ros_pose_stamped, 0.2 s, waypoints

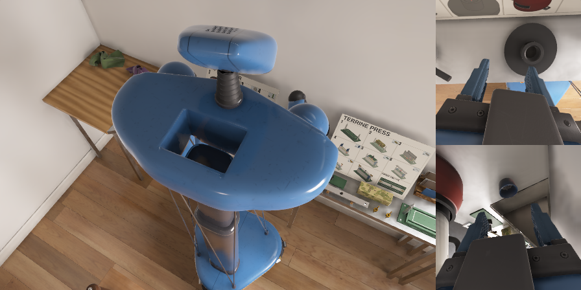R 533 -203 129, -4 -48 -88, 94 -30 13, 70. L 384 229 90, 25 -3 -97, -27 -96 -5, 60. Base. Camera -506 -278 1549, 45 28 -85, 44 -89 -6
right_pose: {position: {x: 0.5331, y: -0.2033, z: 0.1291}, orientation: {x: 0.791, y: 0.558, z: -0.159, w: 0.192}}
right_gripper: {position: 0.0700}
left_pose: {position: {x: 0.3841, y: 0.2289, z: 0.0896}, orientation: {x: -0.982, y: 0.139, z: -0.129, w: 0.005}}
left_gripper: {position: 0.0595}
base: {forward: 0.0000, left: 0.0000, turn_left: 0.000}

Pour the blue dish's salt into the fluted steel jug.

right_pose: {position: {x: 0.5334, y: -0.2127, z: 0.0934}, orientation: {x: 0.724, y: 0.628, z: -0.200, w: 0.202}}
left_pose: {position: {x: 0.3827, y: 0.2017, z: 0.0890}, orientation: {x: -0.954, y: 0.244, z: -0.168, w: -0.042}}
base: {forward: 0.0001, left: -0.0001, turn_left: 0.000}
